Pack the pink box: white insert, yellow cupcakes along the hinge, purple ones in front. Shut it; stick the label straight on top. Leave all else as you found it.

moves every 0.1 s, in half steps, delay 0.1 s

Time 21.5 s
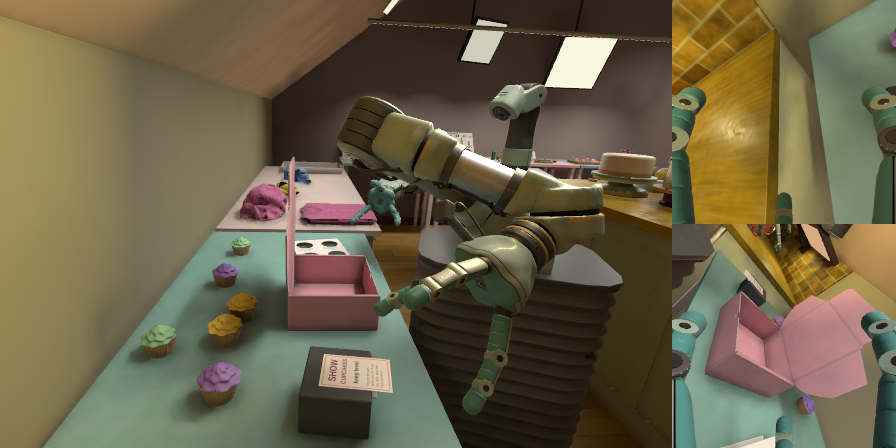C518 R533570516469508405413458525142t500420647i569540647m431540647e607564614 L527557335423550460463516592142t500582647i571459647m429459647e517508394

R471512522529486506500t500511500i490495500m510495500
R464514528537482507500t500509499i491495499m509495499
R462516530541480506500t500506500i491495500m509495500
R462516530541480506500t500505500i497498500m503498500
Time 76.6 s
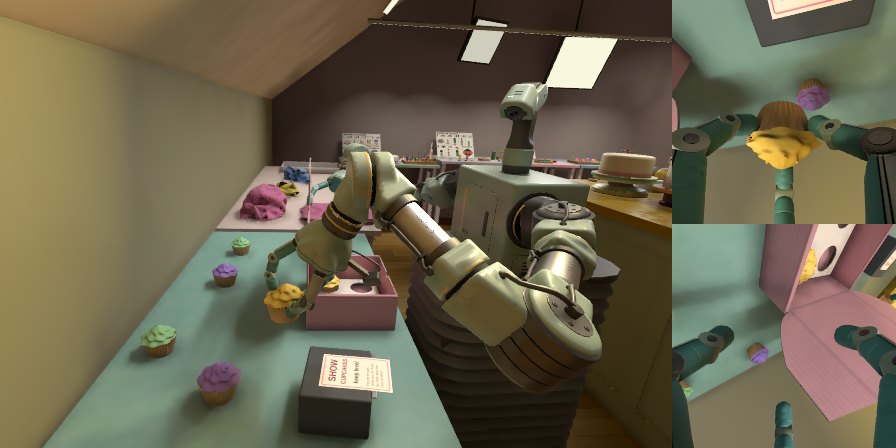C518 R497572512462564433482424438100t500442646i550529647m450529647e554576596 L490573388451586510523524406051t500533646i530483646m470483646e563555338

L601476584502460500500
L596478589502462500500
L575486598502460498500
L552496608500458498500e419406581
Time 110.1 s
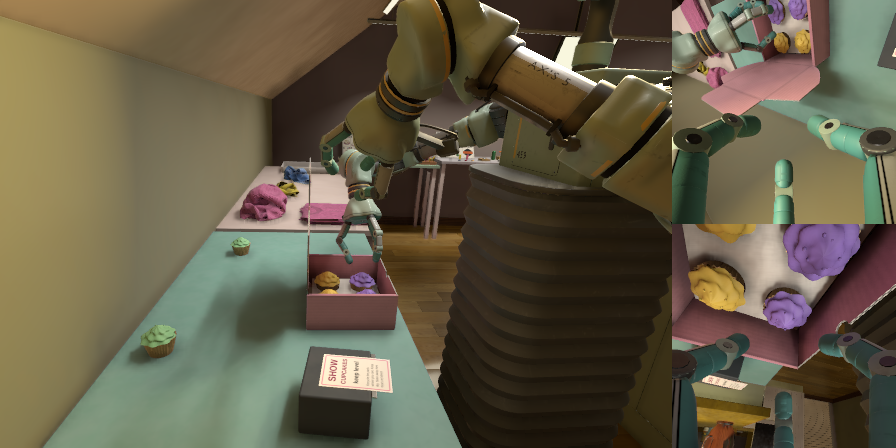C518 R523582459512587453599487503070t500457647i537522646m462521646e550534549 L508524388475570567528572436048t500532647i528484647m472484646e580513321

R495448578492464529500 L472520530486536516500
R495448576492464529500 L474520530486536516500
R489446574494464529500 L472520530485536518500
R482442573494466529500 L470520531485536518500
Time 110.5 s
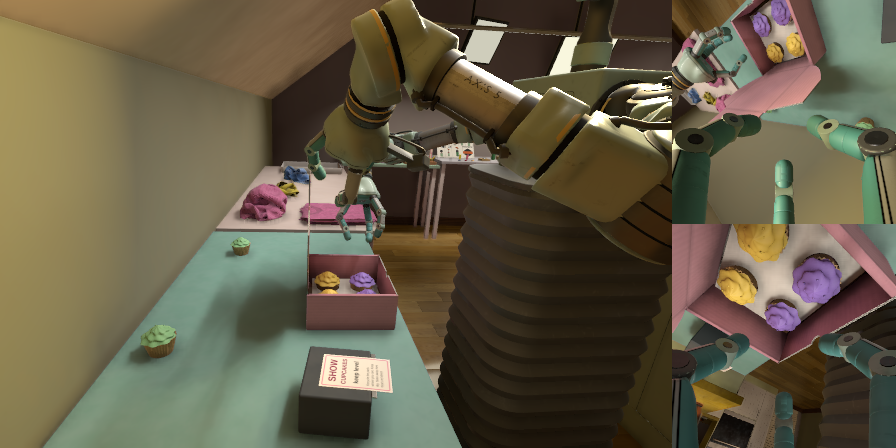C518 R522573472507587451597507525070t500457647i537522646m463521646e555526561 L503528394483573566505567426048t500532647i528484647m472484646e571514328

R473438575494466527500 L468520533484536516500
R461430577494466527500 L468522533486536516500
R446424575494466527500 L467524535486536516500
R433418570494466527500 L465528537484536516500
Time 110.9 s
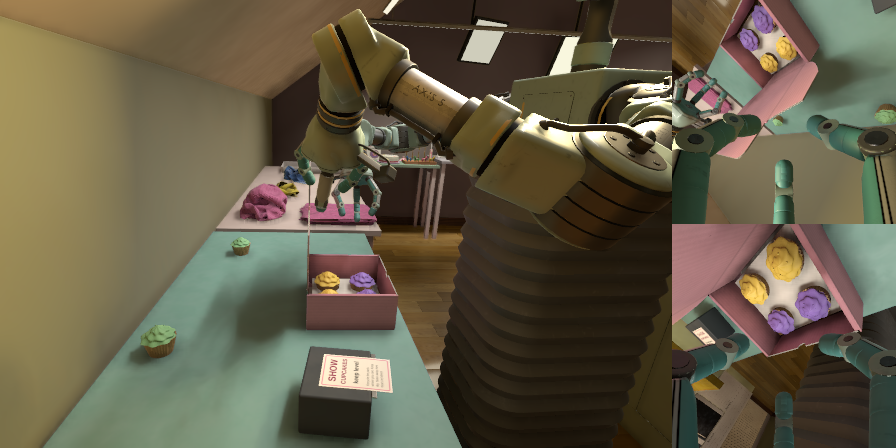C518 R515561486502586449587524544070t500457647i537522646m463521646e559518569 L497533399490578562481560422048t500532647i528484647m472484646e563515337

R425418568496466525500 L462534544484536516500
R418422564496464525500 L463544550486534516500
R414434561496462525500 L471552551490528514500
R413444555496460525500 L480552545493518509500
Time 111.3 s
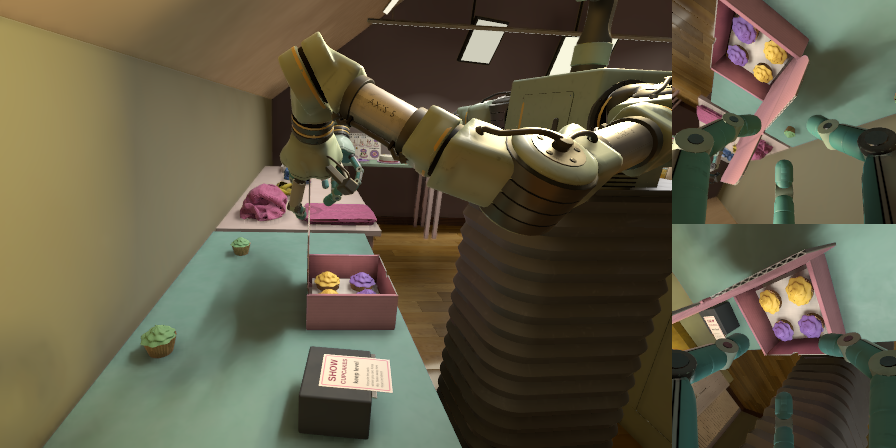C518 R500548498501584446571537560070t500457647i537522646m463521646e557509569 L490541408495582557459550424048t500532647i528484647m472484646e554517349

R416458547496460525500 L492534529
R420470536497462523500 L500514512498502502500
R438496515499468518500
R455516498500476514500
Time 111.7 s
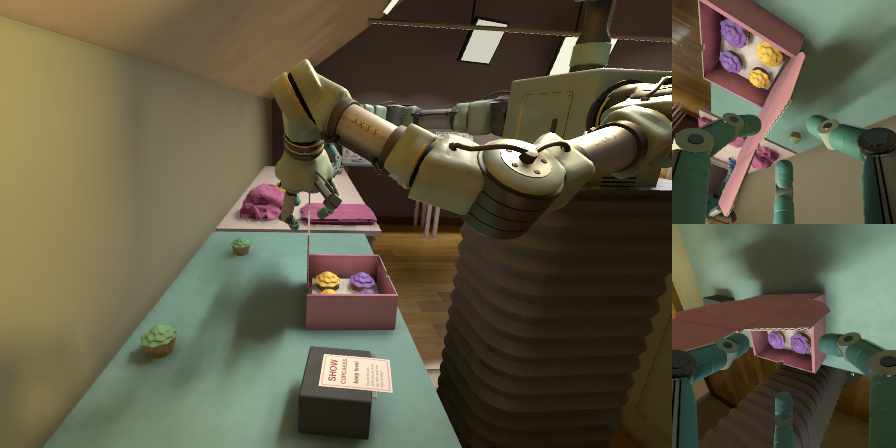C518 R485542505503583444550547573070t500457647i537522646m463521646e550504562 L488545412496583556455548425048t500532647i528484647m472484646e553519353

R478522491499486508500
hold
hold
hold
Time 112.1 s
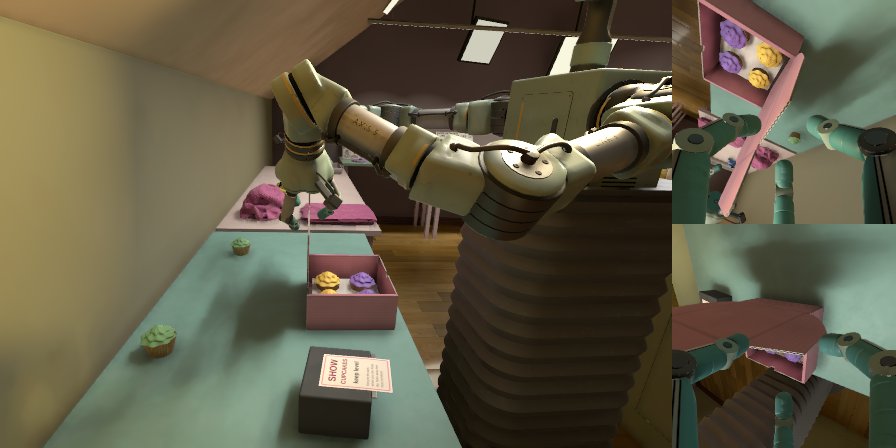C518 R482545504504583444543549575070t500457647i537522646m463521646e548505559 L488545411496583556455548425048t500532647i528484647m472484646e553519353

hold
hold
hold
R501498496 L501498496
R503496493 L503498495
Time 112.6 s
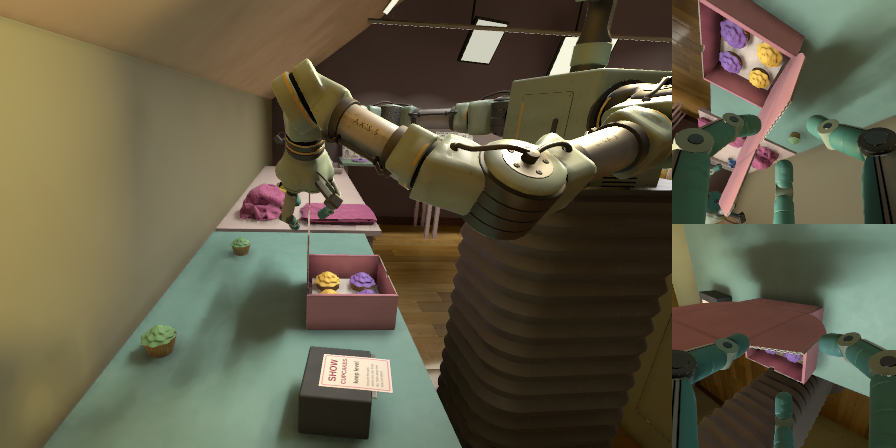C518 R482545504503583444543549575070t500457647i537522646m463521646e548505559 L488545411496583556455548425048t500532647i528484647m472484646e553519353

hold
hold
L504496497
hold
hold
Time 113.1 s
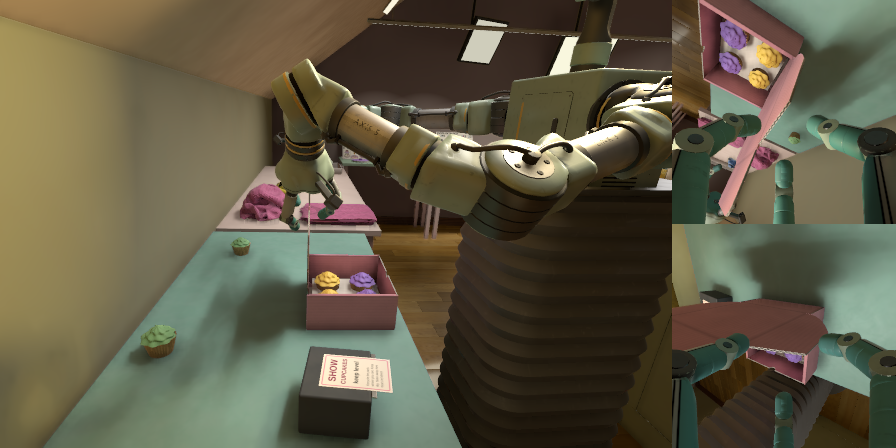C518 R482545503503583444543549575070t500457647i537522646m463521646e547505558 L489545411496583556455548425048t500532647i528484647m472484646e553519352

R504516487t500505500i496498500m504498500 L503516510t500494500i495503500m504502501
R506534475500502500500 L503534522
R507546467t500505500i496498500m504498500 L504546530t500494499i495503499m504502500
R508542469t500505500i496498500m504498500 L502540530t500494500i495503500m505503500
R508536473t500505500i496497500m504498500 L504536528t500495500i495503500m505503500
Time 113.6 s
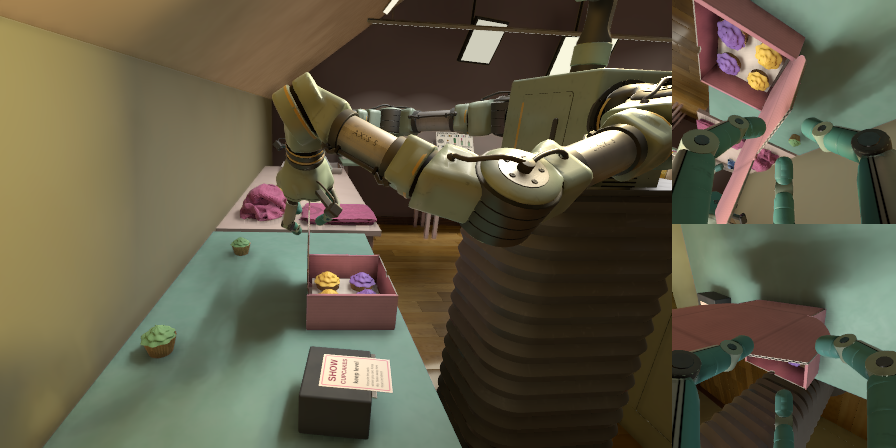C518 R483551500503583444544549575061t500462647i534520646m466519646e547509557 L489551414496583556455548425037t500525647i523487647m476486647e553524355

R511532476t500505500m504498500 L505532523t500495500i495503500m505503500
R510520484t500505500i496498500m504498500 L506520515t500494500i495503500m505503500
R507508491t500505500i496498500m504498500 L505508507t500495500i495503500m505503500
Rt500505500m504498500 Lt500495500i495503500m505503500
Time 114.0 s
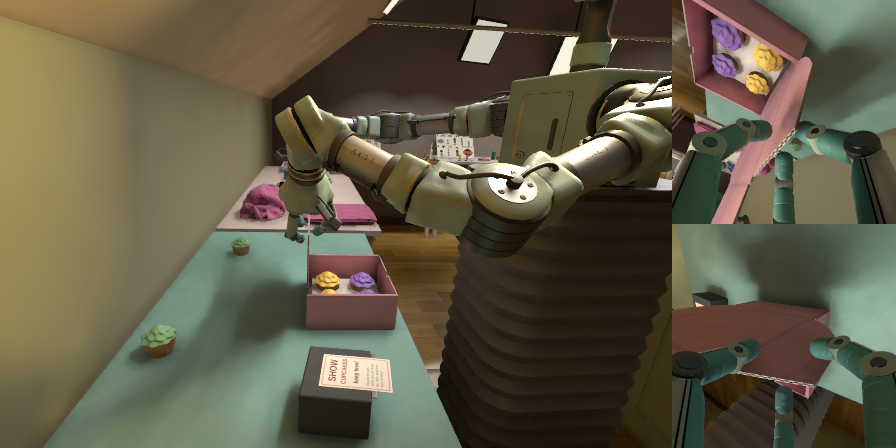C518 R484557496503583444544549575050t500469647i529517646m471517646e547512557 L489557419496583556455548425023t500518647i517490647m482490647e553527357

Rt500505500i497498500m504498500 Lt500495500i495503500m505503500
Rt500505500i497498500m504498500 Lt500495500i495503500m505503500
Rt500505500i497498500m504498500 Lt500495500i495503500m506503500
Rt500505500i497498500m504498500 Lt500495499i494503499m506503499
